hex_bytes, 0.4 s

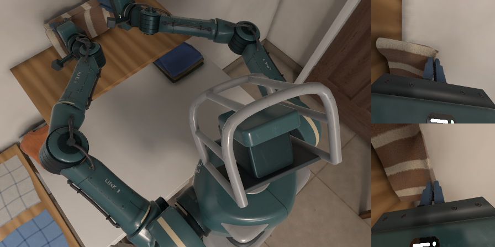R -271 636 751, -80 16 58, -8 -99 15, 7. L -404 638 638, -71 18 68, -10 -98 15, 4. Base. Camera 1891, 1 90 43, 100 -1 0

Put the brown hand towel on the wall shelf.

8296F771A8DD805820F5C8096E67178BB7FE813FFF800800800
